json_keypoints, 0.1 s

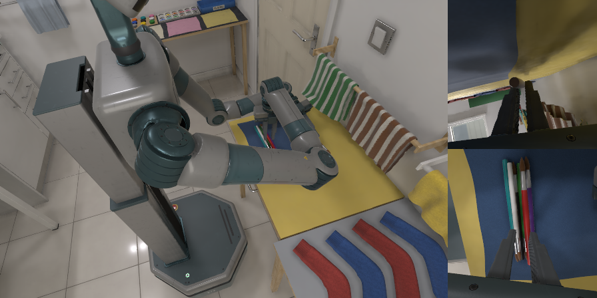R 465 76 819, 0 0 -100, 97 -25 0, 22. L 660 22 793, 17 -92 -36, 98 14 11, 10. Base. Camera 132 -585 1641, 12 63 -77, 95 -30 -9
{"right": {"points": [464.9, 75.8, 939.1, 445.2, 81.2, 819.0, 485.6, 70.7, 819.1]}, "left": {"points": [639.6, 132.0, 836.0, 675.1, 24.1, 794.3, 645.3, 19.8, 791.1]}, "base": [0.0, 0.0, 0.000]}

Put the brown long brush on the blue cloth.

{"right": {"points": [457.0, 56.3, 942.2, 435.7, 67.0, 822.3, 477.3, 45.7, 822.1]}, "left": {"points": [610.1, 148.2, 845.4, 638.7, 38.8, 802.8, 610.8, 36.0, 800.5]}}
